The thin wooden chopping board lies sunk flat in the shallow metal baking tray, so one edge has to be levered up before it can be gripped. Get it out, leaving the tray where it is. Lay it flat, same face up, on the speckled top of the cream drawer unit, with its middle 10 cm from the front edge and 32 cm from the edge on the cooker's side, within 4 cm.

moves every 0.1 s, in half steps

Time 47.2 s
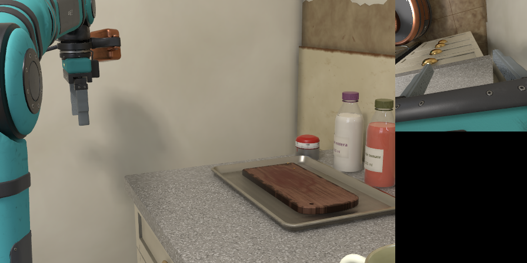C513 R435553519500600500466500594110

R499498497500500500478
R513500496500494500500
R535504493500484500464
R568510490499468497500
R599514488499454497477
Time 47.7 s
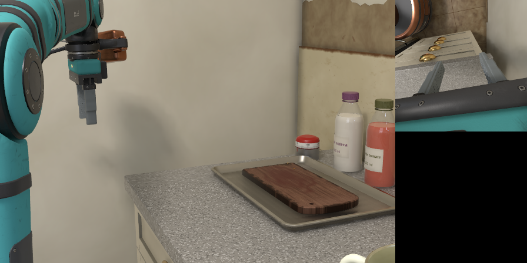C513 R441554518500600500457500590055

R622520486500442496500
R639522483500436496477
R646526483498432495500
R650528483498430495489
R652530484498428495500
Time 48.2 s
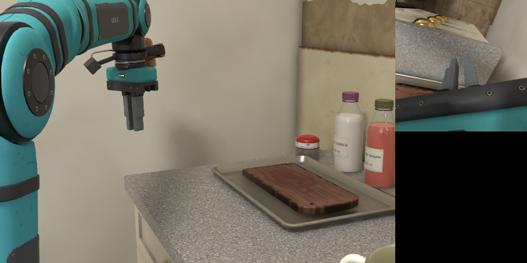C513 R468560516503600499423502564012

R650532483498428495500
R650534483498428495500
R650534483498428495500
R650538484498430495500
R648542484498430495500
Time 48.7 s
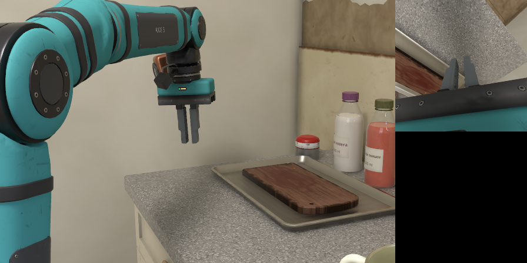C513 R497567513505600500403505522012

R646548483498430495500
R643554483498428495500
R632560484498432495500
R615566487498436495500
R586564490500450496500
